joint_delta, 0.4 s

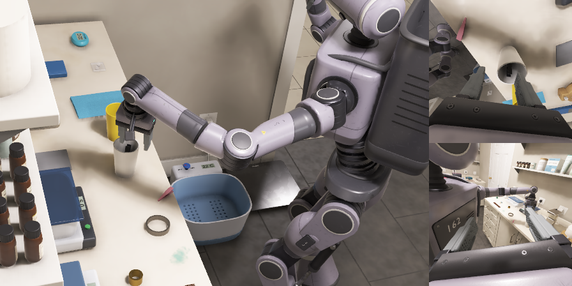R joints 50 33 -6 122 -53 76 -38, 303 -112 391, -19 98 -7, 92 21 33, 94. L joints 76 64 -58 69 -91 99 104, 492 482 140, 9 -21 -97, 98 19 5, 58. Torso joints 375. Camera -231 1797 1374, 27 -73 -63, -89 -44 12

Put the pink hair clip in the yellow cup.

R500500500501500500501500 L496549462708390523585500
